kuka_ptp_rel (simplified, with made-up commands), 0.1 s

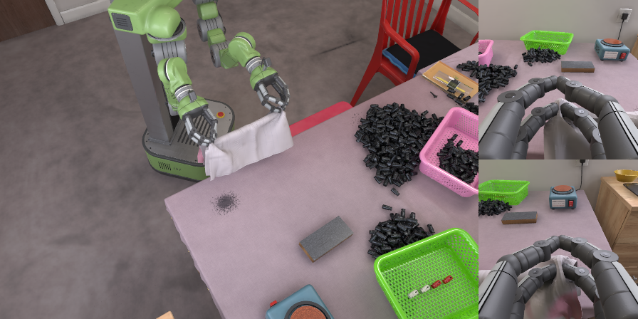R joints 63 -34 87 111 159 117 -135, 331 -527 200, 67 -65 -36, -70 -72 0, 0, tips 18 -3 146, 18 5 148, -18 8 145, -18 -7 144. L joints -55 18 57 65 145 79 -104, 517 -330 200, 71 -65 -27, -68 -74 0, 0, tips 18 3 147, 18 -6 148, -18 -5 148, -18 10 148. Torso joints 378. Camera 583 -1133 1087, -14 53 -84, 97 26 0

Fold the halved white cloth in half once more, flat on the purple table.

R: PTP_REL {A1 0.57, A2 -0.26, A3 -0.03, A4 0.50, A5 0.25, A6 0.47, A7 -0.35}
L: PTP_REL {A1 -0.13, A2 -0.60, A3 0.32, A4 0.57, A5 -0.26, A6 0.44, A7 -0.16}
